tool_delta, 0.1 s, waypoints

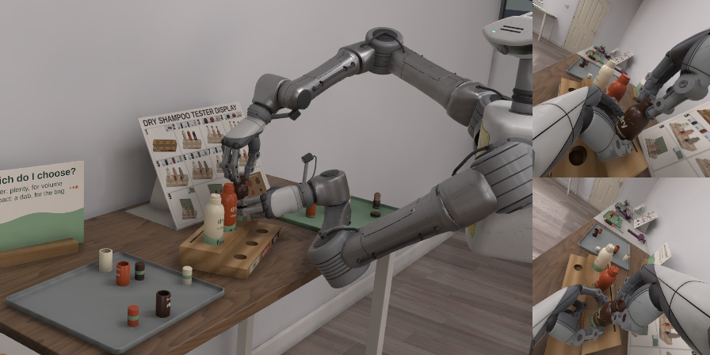R -26 498 1682, 1 100 0, -73 1 -68, 17, tips 16 33 134, 25 67 135, 6 66 135, -11 45 63. L -19 570 1677, -83 37 41, 44 0 90, 37, tips 14 -24 134, 26 -77 136, 7 -77 135, -11 -47 60. Base. Camera 1497, 2 28 96, 100 -7 0

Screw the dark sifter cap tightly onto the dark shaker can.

R501500499499500571485t503529488i498485494m500487494r500502497 L500500500500500499485t502468489i498516496m500516495r500501500 B500500500
